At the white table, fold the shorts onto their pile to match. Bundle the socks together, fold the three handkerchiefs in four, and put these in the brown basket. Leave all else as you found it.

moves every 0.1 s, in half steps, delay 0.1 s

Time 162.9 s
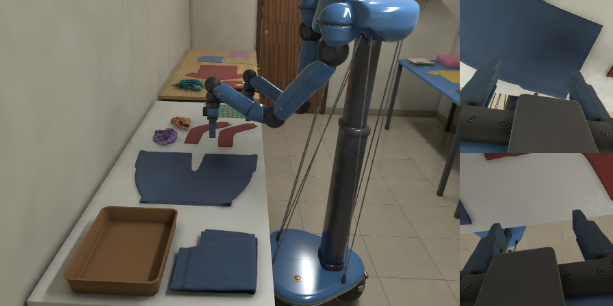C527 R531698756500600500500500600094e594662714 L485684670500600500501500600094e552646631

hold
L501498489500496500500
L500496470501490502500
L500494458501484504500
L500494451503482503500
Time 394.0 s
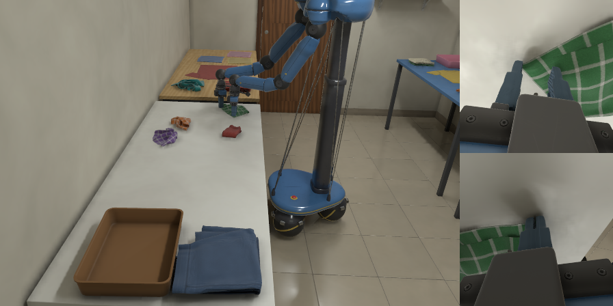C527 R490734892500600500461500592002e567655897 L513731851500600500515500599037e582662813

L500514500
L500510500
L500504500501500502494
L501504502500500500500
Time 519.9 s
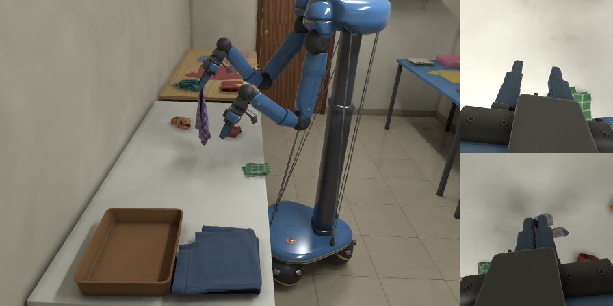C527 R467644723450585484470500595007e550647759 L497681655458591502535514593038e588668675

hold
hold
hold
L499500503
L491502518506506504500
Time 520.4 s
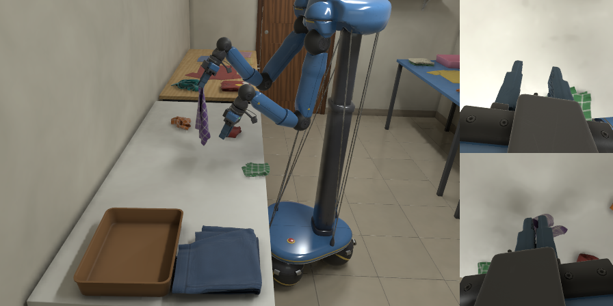C527 R467644723450585484470500595007e550647759 L497681655458591502535514593038e588668675

L484502533510512509497
L480504541513514513500
L478504546515516514500
L474504549515518514500
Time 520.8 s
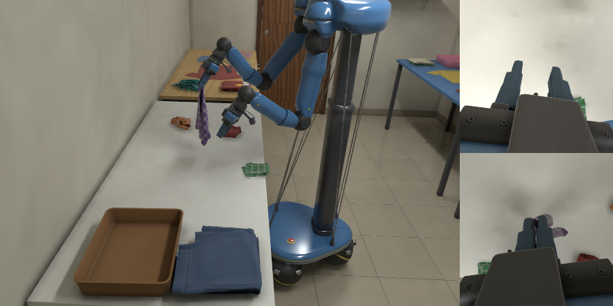C527 R467644723450585484470500595007e550647759 L494682661453588511540511591034e589668676

L473504551515520514497
L473504556518520515500
L469504559518522517500
L468502562519522519500
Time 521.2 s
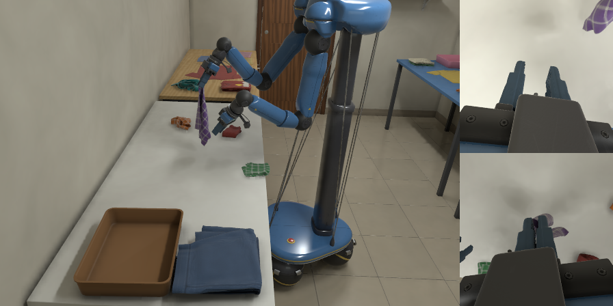C527 R467644723450585484470500595007e550647759 L488683672447580528552505585032e590668676

L471502563521522518497
L473504562521522518500
L471504558519522519500
L472506554518522517500
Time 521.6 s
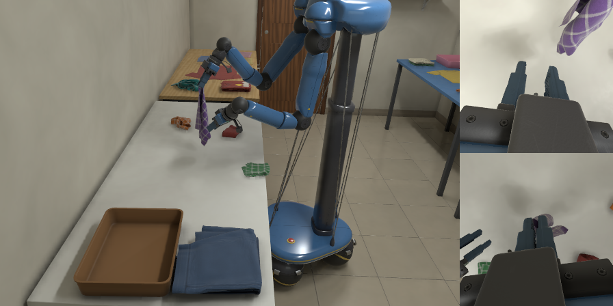C527 R467644723450585484470500595007e550647759 L481684686444566549566500575029e589668676

L473510550518520515500
L474514543515516514500
L477516537515514514497
L477516533515514512500
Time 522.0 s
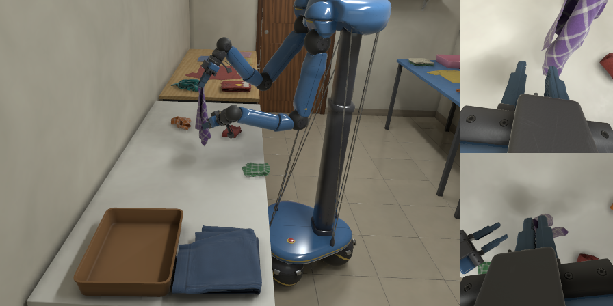C527 R467644723450585484470500595007e550647759 L475687697445552565576500565029e585668676

L480516528512514511500
L489510517506508506500
L498502505503502501500
hold
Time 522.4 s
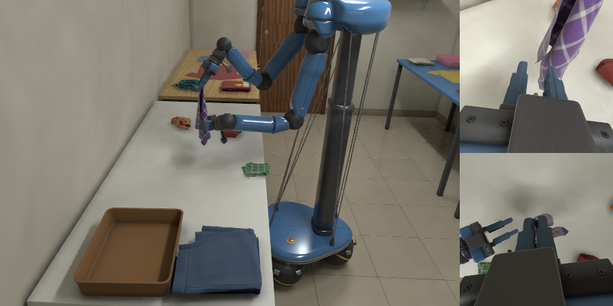C527 R467644723450585484470500595007e550647759 L471690703448542574582500557026e580667675

hold
hold
hold
hold
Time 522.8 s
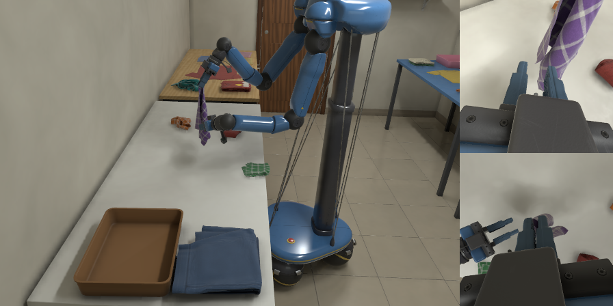C527 R467644723450585484470500595007e550647759 L471690703448542574582500557026e580667675

L496506506
L491512511
L490516514
L489518517
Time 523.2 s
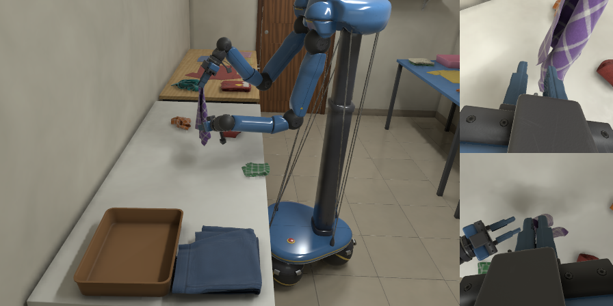C527 R467644723450585484470500595007e550647759 L470692705448542574582500557026e579667675

L487518517
L485518518
L484516520
L484514522
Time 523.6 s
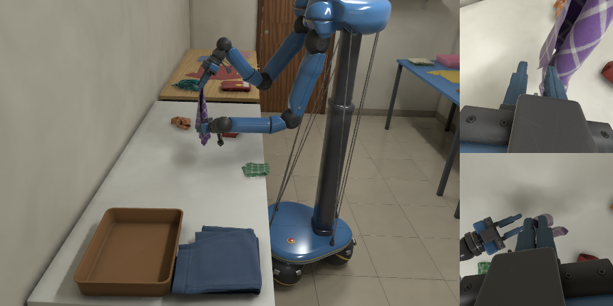C527 R467644723450585484470500595007e550647759 L467696709448542574582500557026e577666676

L484510522
L486508520
L487502517
L491496516
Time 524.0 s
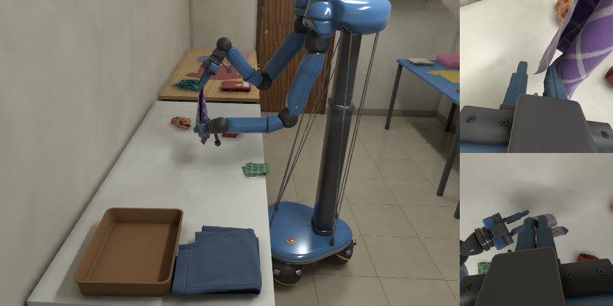C527 R467644723450585484470500595007e550647759 L463698713448542574582500557026e573665676

L494496508
hold
hold
hold
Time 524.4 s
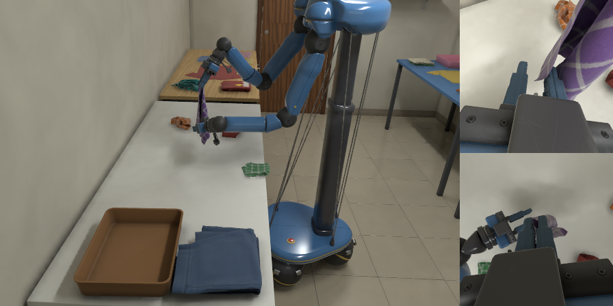C527 R467644723450585484470500595007e550647759 L462698715448542574582500557026e572665677

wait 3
L501500502500500500494
L503500503500500500487
L504500505
L504500505500500500483
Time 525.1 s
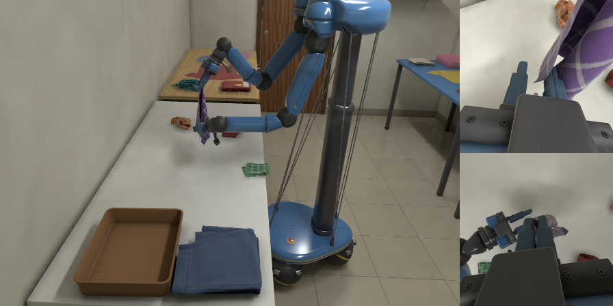C527 R467644723450585484470500595007e550647759 L462698715448542574582500557026e572665677

L504500505
L504500505500500500485
L504500505
L503500503
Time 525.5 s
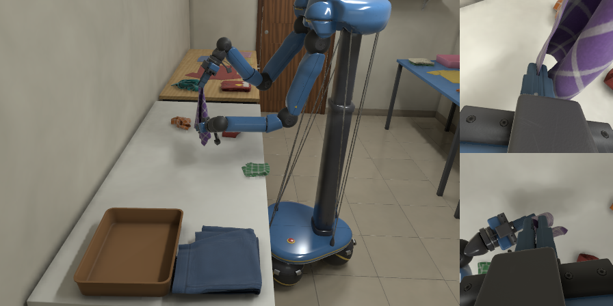C527 R467644723450585484470500595007e550647759 L463698716448542574582500557002e573665677

hold
hold
hold
hold
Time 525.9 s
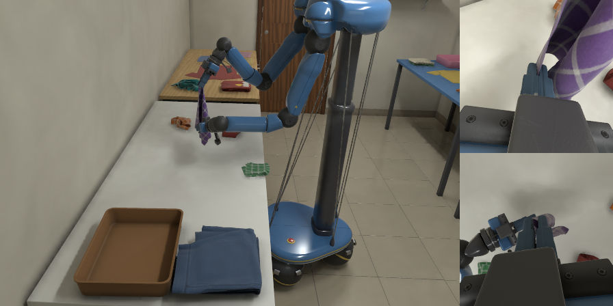C527 R467644723450585484470500595007e550647759 L463698717448542574582500557002e573665677

hold
hold
hold
hold
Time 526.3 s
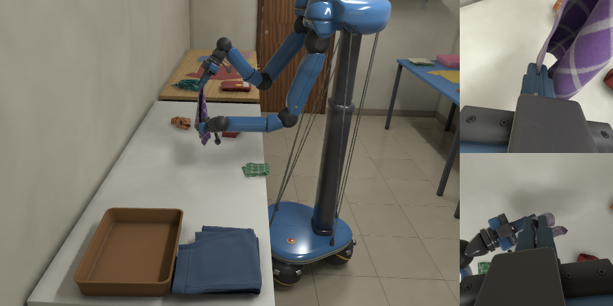C527 R467644723450585484470500595007e550647759 L463698717448542574582500557002e573665677

hold
R496504508501502497500 L497488491494506500500
R492508513501506497500 L494478481485510499500
R489508517501506497500 L492474475482512498500
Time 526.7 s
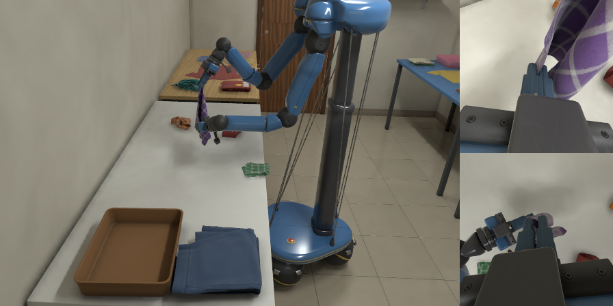C527 R466644724450586485471500596007e549647760 L463696715450545574583502555002e573665677

R489510518501506497500 L491474474482512496500
R489510518501506496500 L488470472480512496500
R489512518502508495500 L490470472478514497500
R488512521503508497500 L492468469476516498500
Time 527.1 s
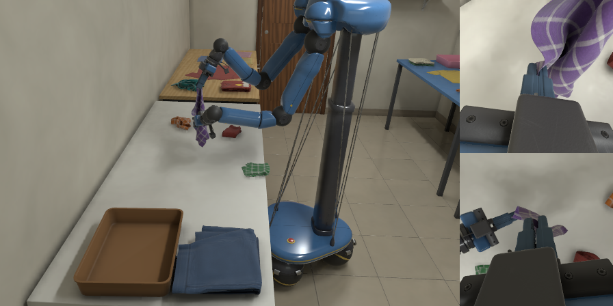C527 R464647728452587488476500597007e548646761 L461690709458557571588507546002e566663675

R488514521502508495500 L488464466475516496500
R488516521502508495500 L489464468473516496500
R486516522502508495500 L488464472472516499500
R486518522502508495500 L488466477471514501500
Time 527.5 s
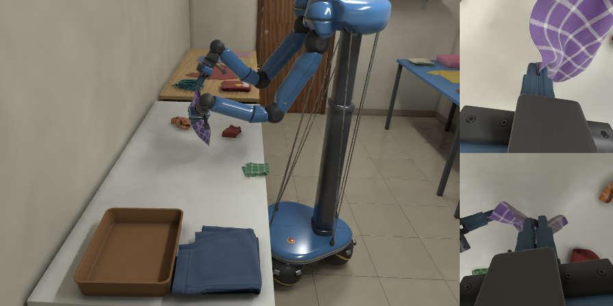C527 R461650732455589493482498598007e547645762 L458683702468571563593513533002e556659674

R486520522501508496500 L487466481468510507500
R487520519501506497500 L489468487469510508500
R489520518501506497500 L491470492469510508500
R491520516501506496500 L491470492471508508500
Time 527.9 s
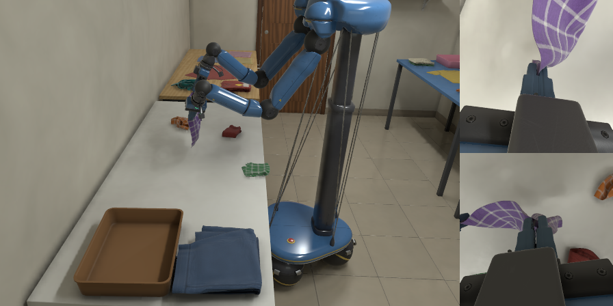C527 R458655737457590496487498599007e545645764 L456676698469582548595524521002e550655675

R491522516501506496500 L491472492473508507500
R490520514501506497500 L490474491473508507500
R490518514501506497500 L489474493475508507500
R490516514501504497500 L491476492477506506500
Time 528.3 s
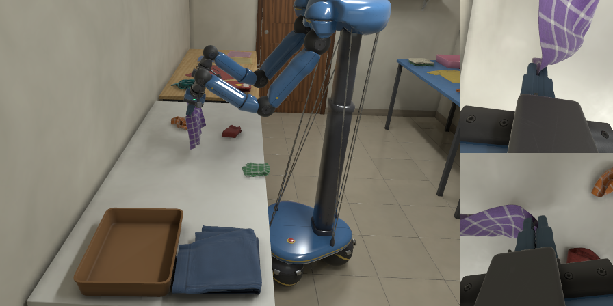C527 R455660740460592499492497600007e545645765 L453670696466589531594532509002e546652678

R492516513501504497500 L494476494479506505500
R493514511501504497500 L494478494479506505500
R494512508501504497500 L494480494480506505500
R496508506 L497488497489504504500
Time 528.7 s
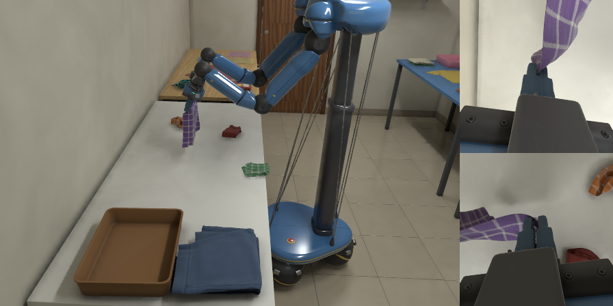C527 R453663743462592501495497600007e544644766 L452665695464592518593537499002e543650681

R499502503
hold
hold
hold
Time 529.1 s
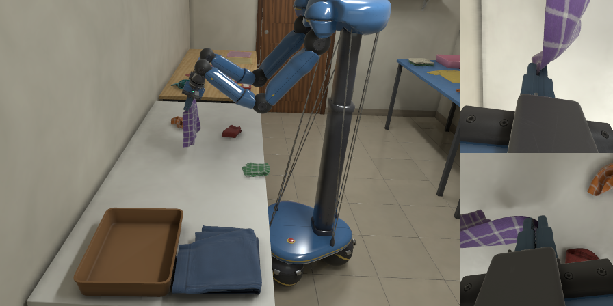C527 R453664744462593502495496600007e543644766 L451664695463592515592538497002e542650682

hold
hold
hold
hold
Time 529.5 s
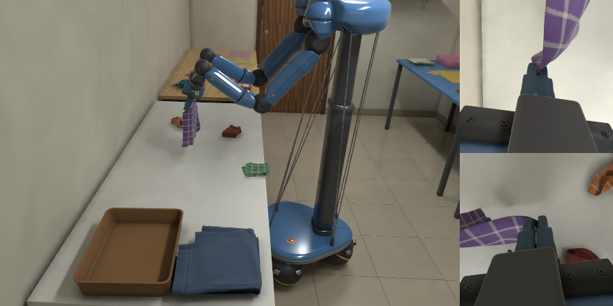C527 R453664744462593502495496600007e543644766 L451664695463592515592538497002e542650682

hold
hold
hold
hold
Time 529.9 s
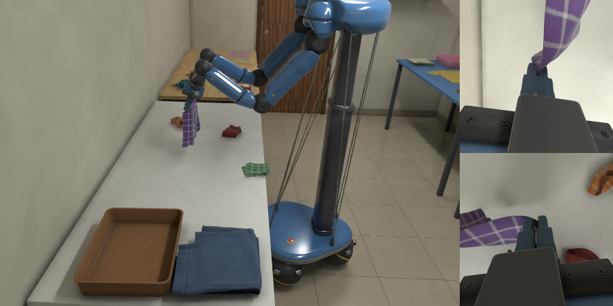C527 R453664743462593502495496600007e543644766 L451664694463592515592538497002e542650682

hold
hold
hold
hold
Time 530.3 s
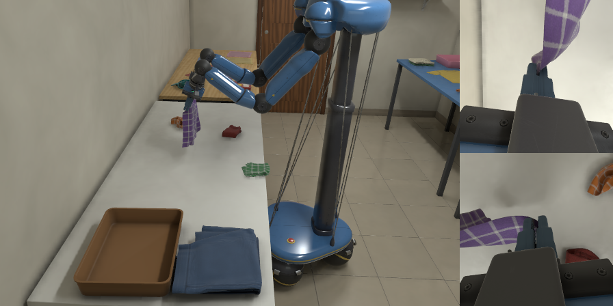C527 R453664743462593502495496600007e543644766 L451664695463592515592538497002e542650682

hold
hold
R504500499 L502498499
R520500495 L517500494
R535500492501500502500 L537500490501500502500
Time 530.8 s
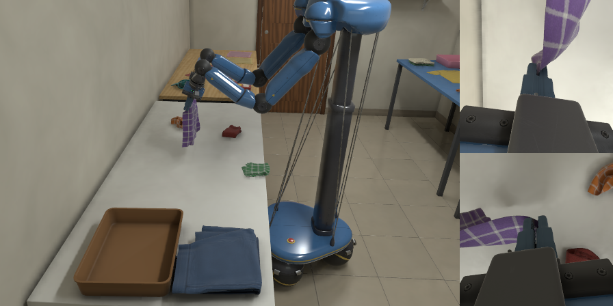C527 R454664743462593502495496600007e543644766 L452664694463592515592538497002e542650682

R545500489 L547500488501500504500
R550500487499500504500 L550500487499500504500
R554500486 L554500484499500504500
R557500487499502504500 L556500483
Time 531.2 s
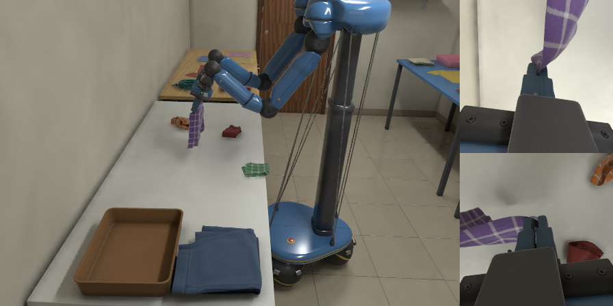C527 R464664741460592501495496600007e550649766 L462664691460590515591541497002e550655680

R559500486 L560502484501500502500
R562502485501500504500 L562502483499500504500
R566502484501500504500 L566502482500502506500
R568502483499500504500 L568502481
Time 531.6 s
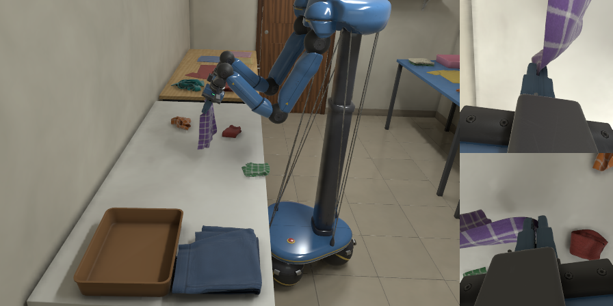C527 R477664738457590502496496600007e560656766 L475664688457589515590544497002e561661679

R566500484499500504500 L568502481499500504500
R564502484501500504500 L566500482499500504500
R561502486501500504500 L560502484501500504500
R556502485499500504500 L556502485501500504500
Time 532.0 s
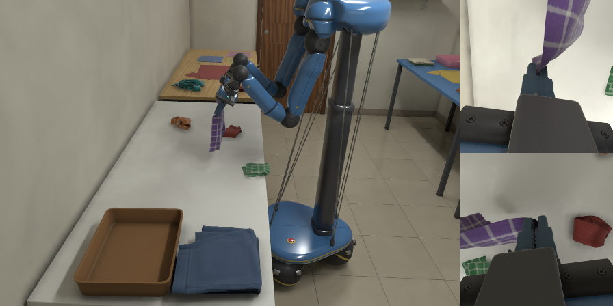C527 R492665734454589502496496600007e571661767 L490665683454587516588547497002e575666677

R552502486499500504500 L552502486499500503500
R549500488 L548500486499500503500
R545500491501500502500 L544500487499500504500
R539500491 L540502488
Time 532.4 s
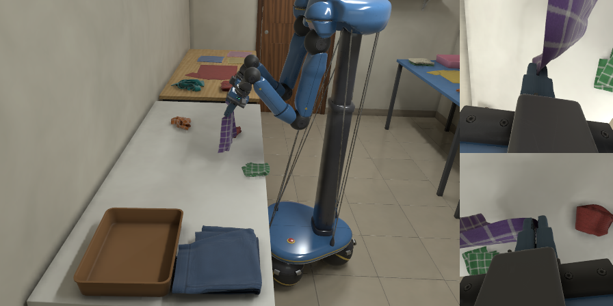C527 R503665731451587502496496600007e579664768 L501665680452586516587549497002e587668677

R523502494501500502500 L523502494
R508500497 L508500497
hold
hold
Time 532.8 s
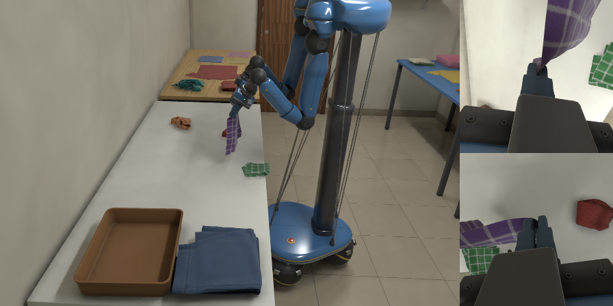C527 R508665730450586502496495600007e583665769 L506665679451586516586550497002e593669678

L498500501
hold
hold
hold
